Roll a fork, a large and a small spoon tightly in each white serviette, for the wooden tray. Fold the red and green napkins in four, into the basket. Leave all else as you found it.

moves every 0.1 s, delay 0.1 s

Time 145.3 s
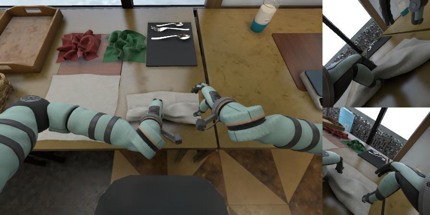C562 R534612315469593520499479598066t513500604i518578605m504578605e620587266 L504630314510595530502530404031t512483605i518439607m503440607e427588290 E500552

hold
Lt500502500m500498499
hold
hold
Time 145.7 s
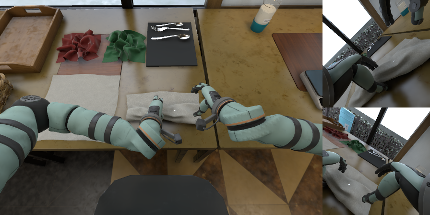C562 R534612315469593520499479598066t513500604i518578605m504578605e620587266 L504630314510595530502529404050t512492605i518430605m503429605e427588290 E500552

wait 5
L500498498
hold
hold
hold
L499496499
L498493499e498495503
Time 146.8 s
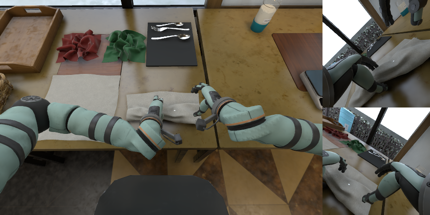C562 R534612315469593520499479598066t513500604i518578605m504578605e620587266 L504630314510595530502530404050t512492605i518430605m503429605e427588290 E500552

L497491499
L498491499
L497488500498500500500
L496486500497500500500
